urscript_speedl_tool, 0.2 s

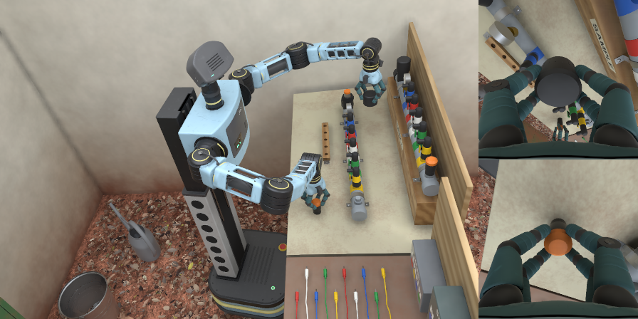R 41 1318 1124, 0 100 0, 92 0 39, 18, tips 18 -17 131, 19 17 132, -19 17 132, -19 -17 132. L 329 1109 1475, 0 100 0, 75 0 -66, 40, tips 19 28 131, 19 -28 131, -19 -28 131, -19 28 131. Base. Camera 1380, -14 67 73, 98 20 0

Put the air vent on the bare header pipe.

speedl(in_tool([0.000, 0.000, 0.000, 0.00, 0.00, 0.00]), a=5) # right
rq_move(252) # right
set_thumb([0.000, 0.023, -0.013]) # right
set_index([0.000, -0.075, -0.028]) # right
set_middle([0.000, -0.047, -0.027]) # right
set_ring([0.000, 0.055, -0.028]) # right
speedl(in_tool([0.000, 0.000, 0.000, 0.00, 0.00, 0.00]), a=5) # left
rq_move(199) # left
set_thumb([0.000, 0.000, 0.000]) # left
set_index([0.000, 0.000, 0.000]) # left
set_middle([0.000, 0.000, 0.000]) # left
set_ring([0.000, 0.000, 0.000]) # left
set_base([0.000, 0.000, 0.00])
